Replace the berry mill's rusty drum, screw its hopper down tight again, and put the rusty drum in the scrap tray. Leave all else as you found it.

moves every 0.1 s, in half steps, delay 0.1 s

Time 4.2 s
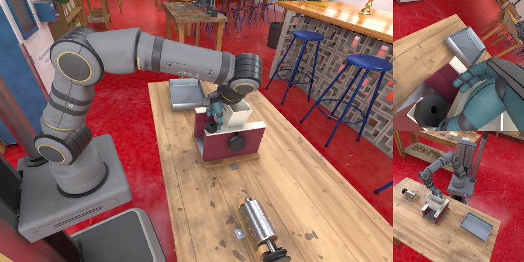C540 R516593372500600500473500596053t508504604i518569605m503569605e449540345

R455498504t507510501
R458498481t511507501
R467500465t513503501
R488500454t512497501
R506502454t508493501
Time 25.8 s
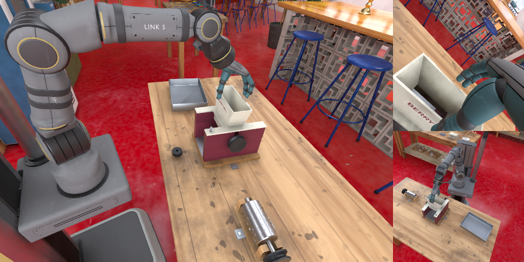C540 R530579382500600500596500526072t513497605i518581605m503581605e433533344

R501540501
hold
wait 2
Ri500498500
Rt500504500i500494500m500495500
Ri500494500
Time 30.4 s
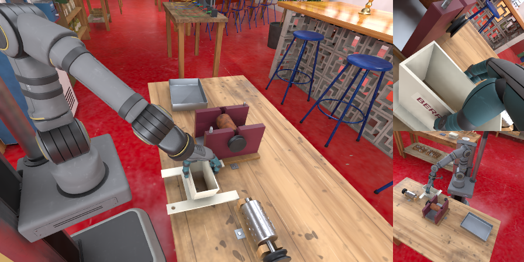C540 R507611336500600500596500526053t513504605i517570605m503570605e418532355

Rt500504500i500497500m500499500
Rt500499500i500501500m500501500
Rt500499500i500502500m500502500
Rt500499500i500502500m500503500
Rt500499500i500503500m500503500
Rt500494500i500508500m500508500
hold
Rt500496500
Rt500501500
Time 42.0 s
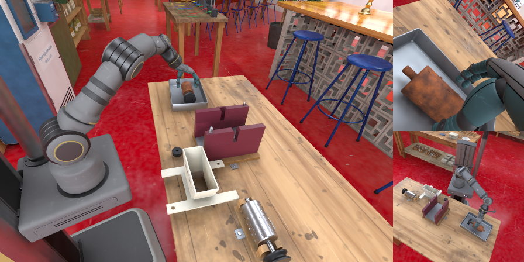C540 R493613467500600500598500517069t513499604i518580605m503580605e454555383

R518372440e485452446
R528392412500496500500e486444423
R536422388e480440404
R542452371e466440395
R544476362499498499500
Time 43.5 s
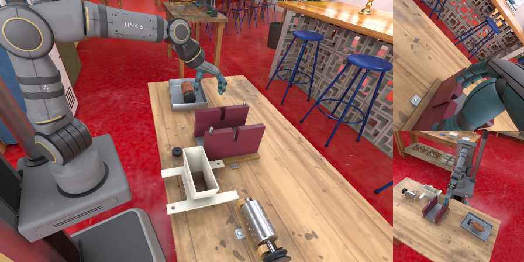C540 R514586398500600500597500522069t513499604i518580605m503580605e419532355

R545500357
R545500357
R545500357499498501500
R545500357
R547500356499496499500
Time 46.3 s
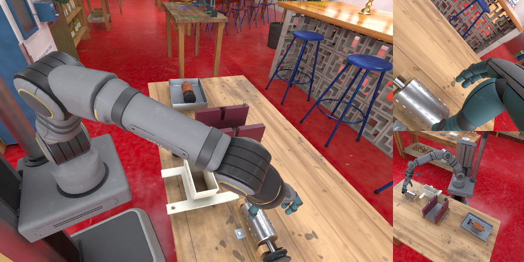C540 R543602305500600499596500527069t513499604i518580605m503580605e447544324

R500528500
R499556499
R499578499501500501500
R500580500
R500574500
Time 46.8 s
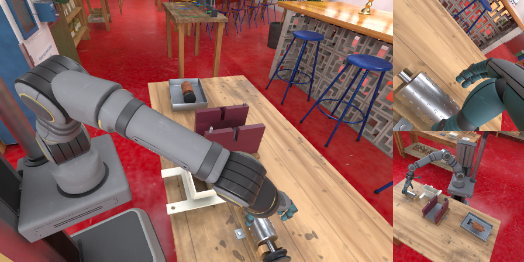C540 R543611305500600500596500527069t513499604i518580605m503580605e447545322

R501564501
R500544500
hold
hold
hold
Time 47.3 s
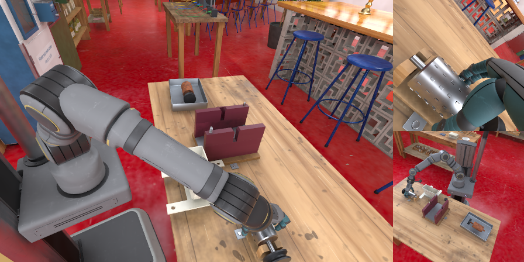C540 R543621304500600500596500527069t513499604i518580605m503580605e450548320

R501500501
hold
Rt500506500i500495500m500495500
hold
Rt500506500i500495500m500495500
Rt500505500i500495500m500495500
Rt500505500i500495500m500495500
Rt500505500i500495500m500495500
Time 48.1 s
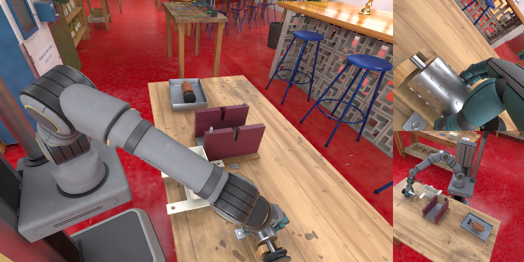C540 R543621305500600500596500527057t513505604i518574605m503575605e450548320

Rt500505500i500495500m500495500
Rt500505500i500495500m500495500
Rt500499500i500499500m500498500
Rt501512499i500493499m500496499
Rt502526495i499485498m500492498
Rt503536491i499478496m500489497
R500484500t502534491
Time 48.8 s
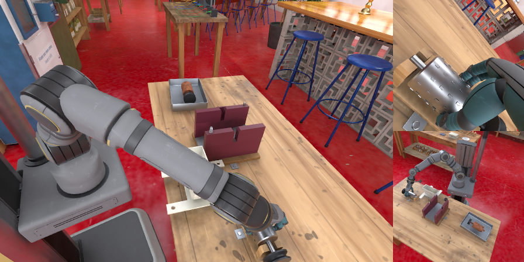C540 R543621305500600500596500527046t513510604i518568605m503569605e450548320

R500460500t502534490i500476495m500487497
R501426501
R500390503t503534490
R500364506
R498350510
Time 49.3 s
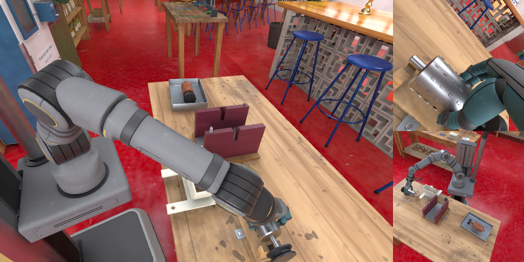C540 R543613305500600500596500527044t512511605i518568605m503568605e448546322

R493358531
R489378565
R483412600
R479446625
R478474638
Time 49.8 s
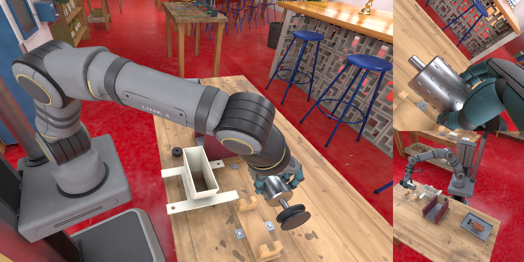C540 R542587313500600500596500527044t512511605i518567605m503568605e444540329

R476490645
R476496648
R476498648
R476498648
R476496645
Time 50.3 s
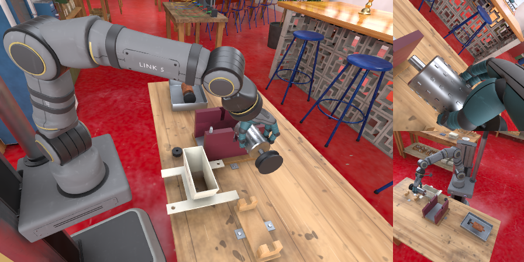C540 R537585341500600500596500527044t513511605i518568605m503568605e435534341

R476496645
R476496645
R478504632
R483518605501500499500
R489524567
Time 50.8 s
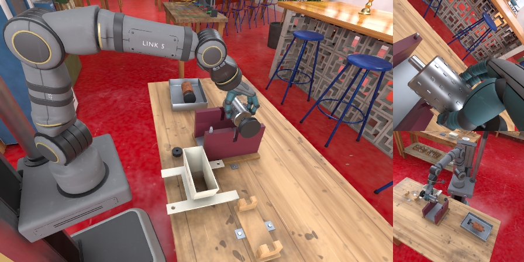C540 R533585371500600500596500527044t513511605i518568605m503568605e431533348

hold
R498506513
hold
hold
hold
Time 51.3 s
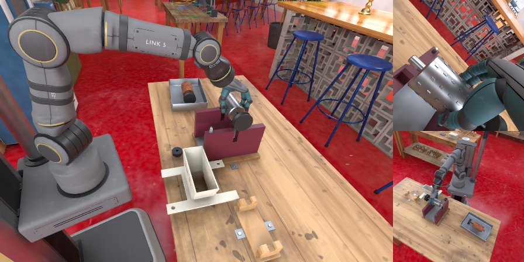C540 R531589380500600500596500526044t513511605i518567605m503568605e432533349

hold
hold
R500496497
R502496496
hold
R500496497
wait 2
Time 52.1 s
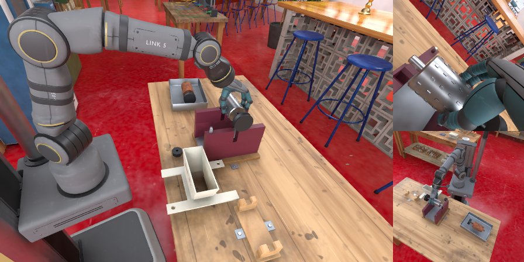C540 R531589379500600500596500527044t513511605i518567605m503568605e432533349

hold
R499508499501502501500
R499524499503502500500
R499540499
R499550499503502500500
R500554500
R500558500t504535489i498477494
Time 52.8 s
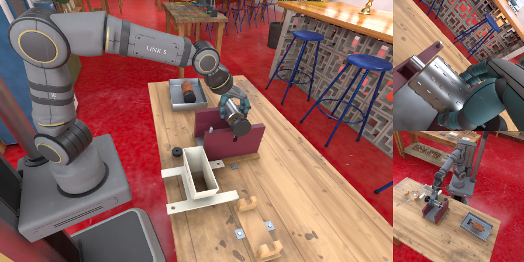C540 R531594379500600502597499526044t513511605i518567605m503568605e432533349

R500556500
R500552500
R501546499e517506489
R501538499
R501522499
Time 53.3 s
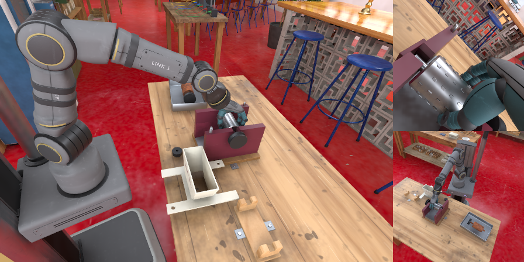C540 R531606379500600502597500525044t513511605i517567605m503568605e435534348

hold
hold
R500498500
hold
hold
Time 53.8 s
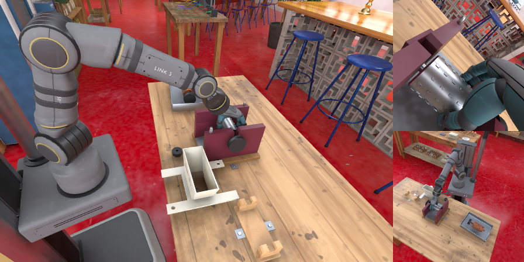C540 R531609379500600502597500525044t512511605i517567605m503568605e437535347

R500500500t502518497i500488499m501494499
Rt500499500i500499500m500499500
Ri500501500m500501500
Rt500499500i500501500m500502500
Rt500499500i500502500m500502500
Rt500498500i500502500m500503500
Rt501491500i500509500m500508500
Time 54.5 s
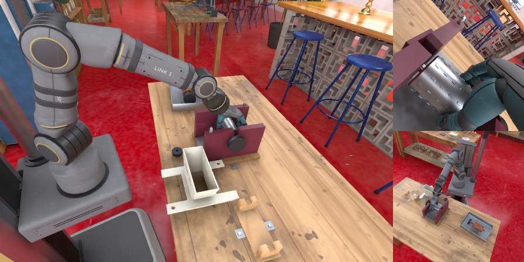C540 R531609379500600502597499525049t512508605i517570605m503570605e437535347

Rt501488500i500513500m500513500
Ri501511500m500510500
Rt500495500i501504500m500505500
hold
Rt500501500
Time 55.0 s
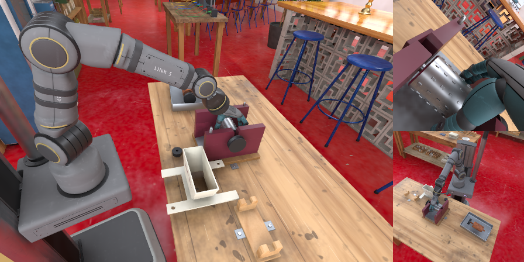C540 R531610379500600502597500525073t513496605i518582605m503582605e437535347

R501480499
R501448499
R500412497
R496384493
R484384471
R466408439499500501500
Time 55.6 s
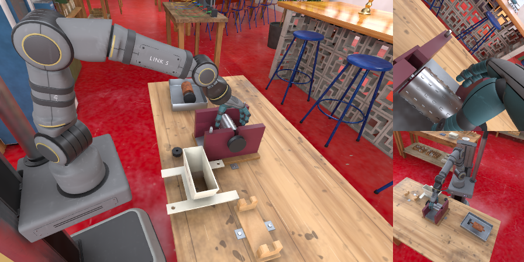C540 R531598379500600502597499525072t513497605i518582606m503582605e433533348

R449442406
R438472386497498500500
R433490377
R430498374
R431502373499500501500
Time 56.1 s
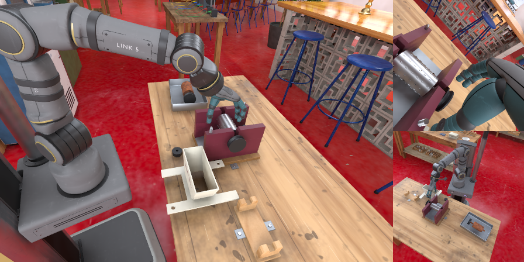C540 R521586361500600501597499526072t513497605i518582606m503582605e419532352

R433508374
R442526393
R458550422
R475556455
R489542480
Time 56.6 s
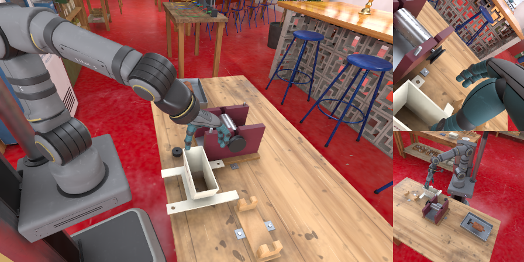C540 R508589338500600501597499526072t513497605i518582606m503582605e411532354

hold
R500506497497500500500
R501500499
hold
R501502501
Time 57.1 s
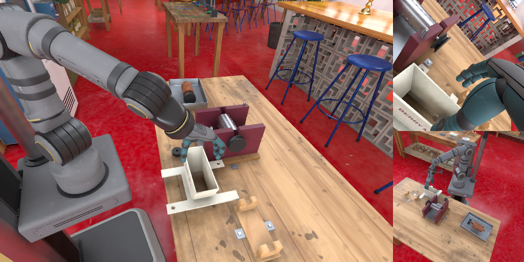C540 R507595335500600500597500526072t513497605i518582606m503582605e411532353

R503522500
R503546500
R503564500
R501568501
R501564501
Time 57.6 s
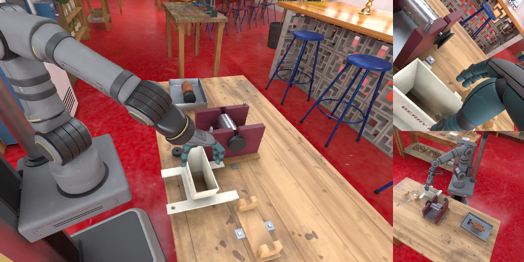C540 R507600335500600499597500526072t513497605i518582606m503582605e412532353

R501556501
R501540499
hold
hold
hold
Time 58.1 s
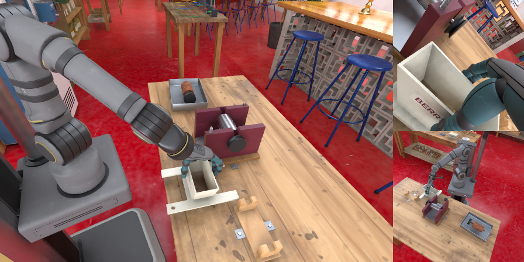C540 R507610335500600499597500526072t513497605i518582606m503582605e415532350

R501500501
hold
hold
hold
R503500503
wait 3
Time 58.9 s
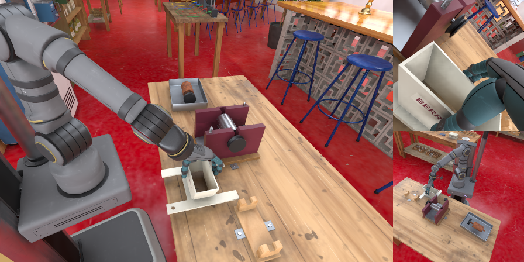C540 R507611336500600499597500526072t513497605i518582606m503582605e415532350

hold
Rt500504500i500496500m501495500
hold
Rt500504500i500496500
Rt500504500i500496500m500495500
Rt500504500i500496500m500495500
Rt500504500i500496500m500495500
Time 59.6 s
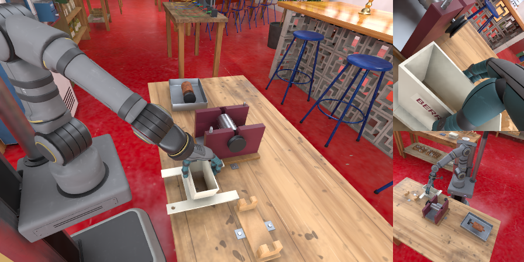C540 R507611336500600499597500526063t513502605i518577606m504577605e415532350

Rt500499500i500496500m500495500
Ri500496500m500495500
Ri500496500m499500500
Ri500496500m500501500
R500500500i500501500m500499500
Rt500509500i500496499m500496499
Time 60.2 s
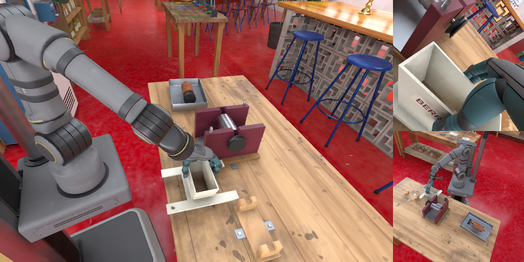C540 R507611336500600499597500526057t513501605i518571606m504571605e415532350

Rt500517500i500491499m500493499
Rt501522499i500487499m500492499
R500482500
R501448501t501521498i499486498m500491498
R503410500501500501500i499486498m500491498
R503378500e474502524
R501360499
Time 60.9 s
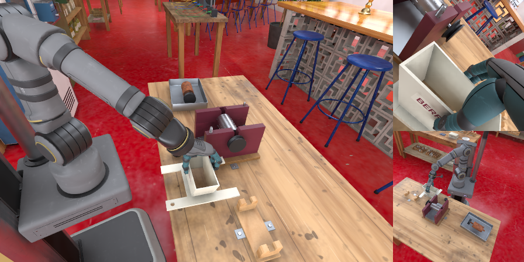C540 R507605336500600500597500526053t513504605i517569605m503570605e413532352

R500352500
R505356512
R516366532
R532394561
R547432592
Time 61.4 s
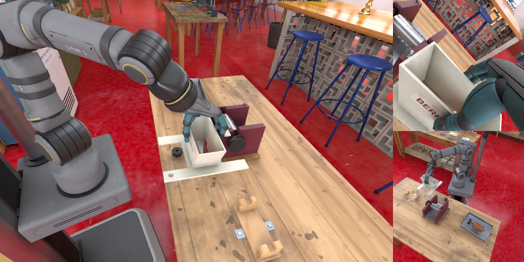C540 R508577337499600500597500526053t513504605i517569605m503570605e410532355

R559466614500498500500
R564486626
R567496631
R567498631
R566504627
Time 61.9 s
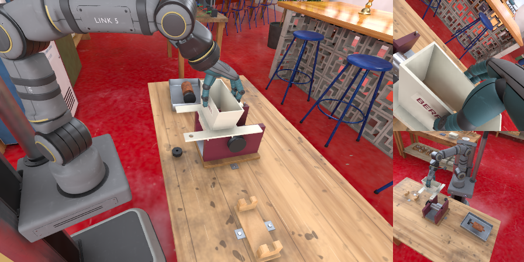C540 R519568359499600499596501526053t513504605i517569605m503570605e417532352

R562514620
R550532598
R533550565
R517552533
R507536513t499521498
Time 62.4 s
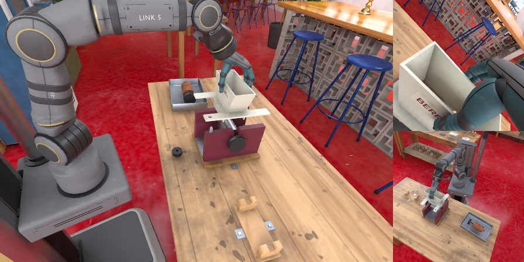C540 R530572381499600500596501526053t513504605i517569605m503570605e431533349

hold
hold
hold
hold
hold
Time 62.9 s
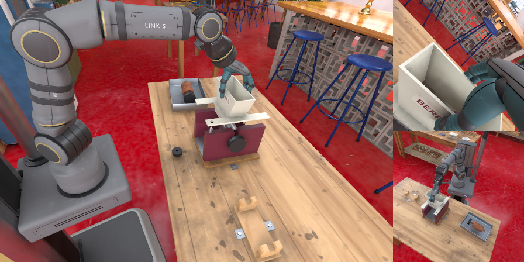C540 R531577383499600500596501527053t512504605i517569605m503570605e432533349

hold
hold
R500498497
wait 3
Rt502521499
hold
R500498500
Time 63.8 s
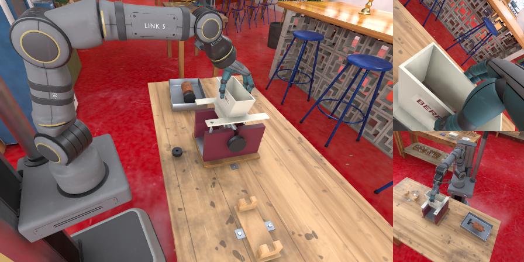C540 R531577382499600500596501527053t512504605i517569605m503570605e432533349

R500504500501500499500
R500512503500502497500
R500520503
R500524503
R500524500501500499500
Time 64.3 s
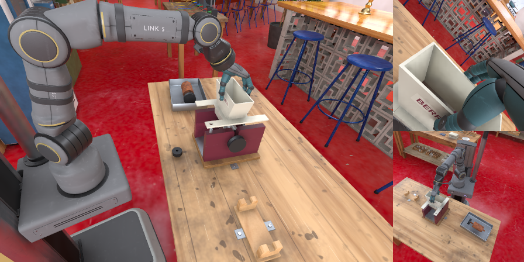C540 R531580383501600500597499526053t513504605i517569605m503570605e431533349

R501524499
R501524499
R500524500
R500516500
hold
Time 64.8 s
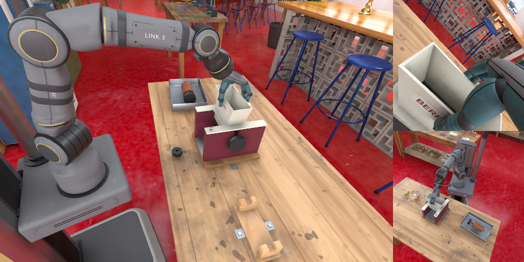C540 R531585383501600501597499526053t513504605i517569605m503570605e431533349

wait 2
R500500500t500511500i500493500m500496500
Rt499500500i500499500m500499500
Rt500499500i500501500m500501500
Rt500498500i500501500m500502500
Rt500498500i500502500m500502500
Rt500498500i500503500m500503500
Rt500493500i500511500m500510500
Rt500495500i500510500
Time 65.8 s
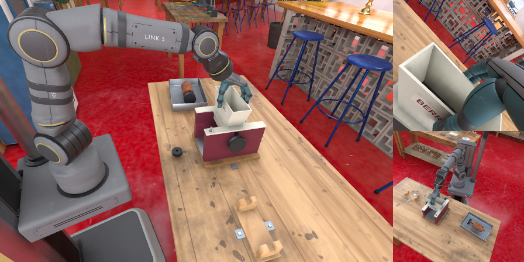C540 R531586383501600501597499526059t512501605i517572605m503572605e431533349

Rt500498500i500507500
hold
R501484499
R501454499499500501500
R487428495499496501500
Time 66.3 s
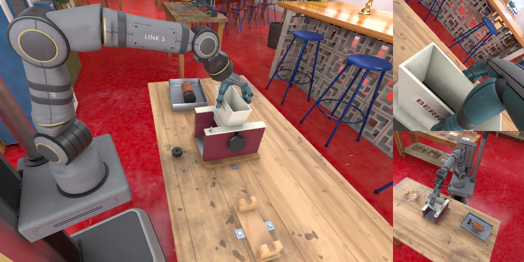C540 R531585383501600501597499526072t512497605i517582605m503582605e431533349

R462416489497488503500
R430430477499480501500
R402456468499470501500
R384480463501466501500e382500541
R374494461501462501500
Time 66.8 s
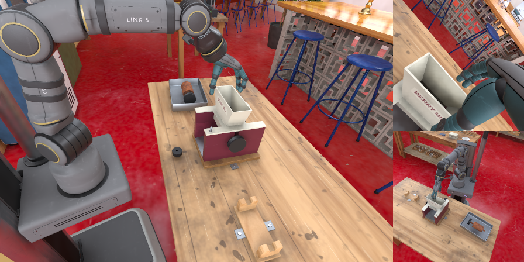C540 R522572380500600499594500534072t512497605i517582605m503582605e422532351

R373504460501460501500
R376518463499458501500
R390540466499456501500
R412570472500454503500
R441598481500454503500
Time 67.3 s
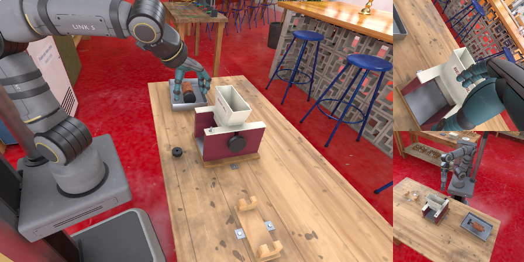C540 R497573372501600499581500559072t512497605i517582605m503582605e399535357

R469620487500456503500
R487630495500458503500e532488479
R497636497500460500500e552482479
R500628500500464500500e562482481
R501610499500470500500
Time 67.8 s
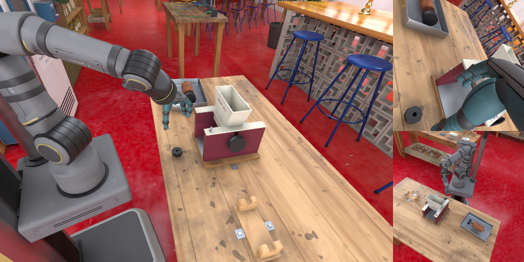C540 R489596370500600500559500581072t512497605i517582605m503582605e400534354

R500580500500478500500
R501546499
R500520500500494500500
hold
hold
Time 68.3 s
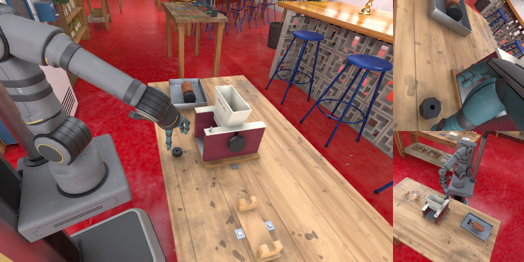C540 R489612370500600500547500589072t512497605i517582605m503582605e409532351

hold
R503520500499498501500t500504500i500495500m500495500
R503542500t500510500i500489500m500489500
R501562501499496501500t500511500i500489500m500489500
R501566501t500500499i500501500m501500500
R501560501t500507500i500496500m500498500
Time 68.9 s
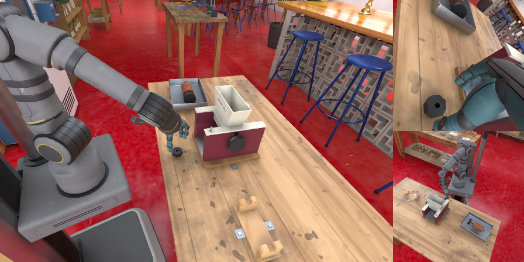C540 R489617370500600500545501589056t513505605i517573606m503573605e412532350

R503550500t500502500i500497500m500498500
R501532499t500505500i500498500m500497500
Rt501512499i500494499m500494499
Rt500501500i500499500m500499500
Rt500508499i500493499m500496499
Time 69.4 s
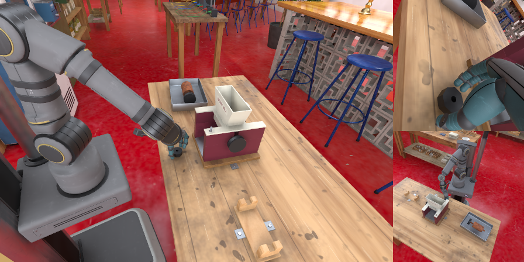C540 R489626370500600499544501590047t513511605i517570606m503570605e419531349

R501500501t500495500i500502500m500501500
hold
Rt500503500i500496500m500495500
Rt500505500i500495500m500495500
Rt500505500
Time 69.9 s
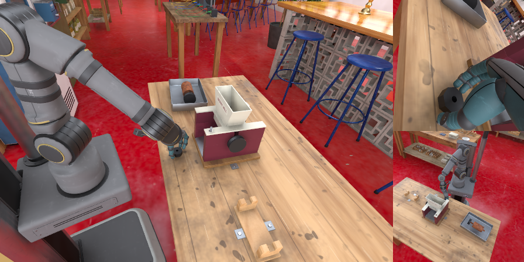C540 R489626370500600499544501590041t513513604i517566605m503567605e419531349

Rt500504500i500495500m500495500
Rt500504500i500495500
Rm500495500
Rt500499500i500501500m500495500
Rt500501500i500499500m500501500
Rt500507499i500495499m500499500
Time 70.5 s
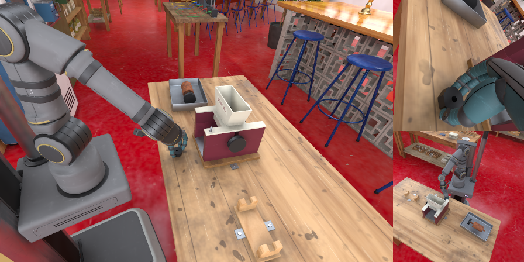C540 R489626370500600499544501590031t513517605i517561605m503560605e419531349

Rt501514497i500491498m500498499
Ri500492498
Rm500496499
R501484499500492500500i500491499m500496499
R501458499500480500500t501512498i500491498
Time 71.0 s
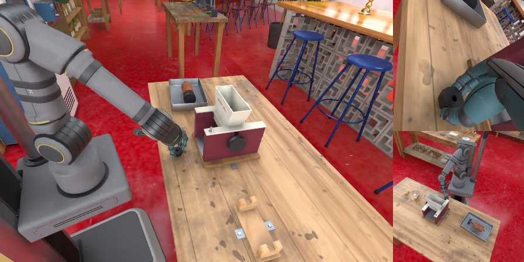C540 R489626370500600499544501590028t513519604i518560605m503560605e419531349

R503430500501468499500
R500410500500460500500i499490498
R500400500500456500500t501513497
R500398500500454500500t502515496i499490498m501496499
R501396499500452500500t502516496i499489497
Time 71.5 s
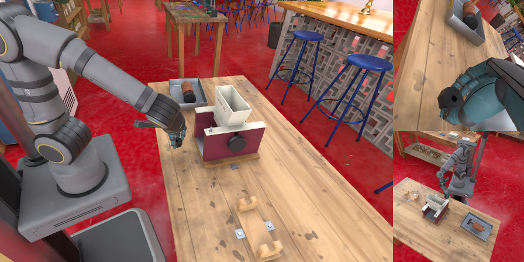C540 R489613370500600499525500597028t513519605i518560605m503559605e416531349

R501398499500452500500
R506402497499452501500
R511410498500454503500m500495498
R526422495500454503500
R540436490501452501500
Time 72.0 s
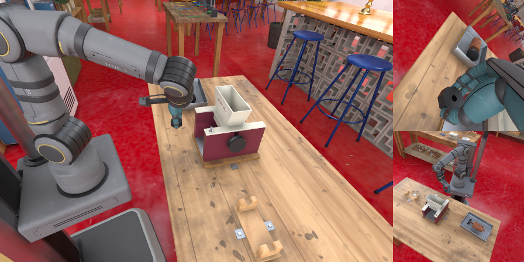C540 R489593370501600499492501600028t513519604i517560605m504559605e418531349

R557454485500452500500
R573472482500452500500
R586484481500454500500
R594494478500454500500
R591506478500458500500
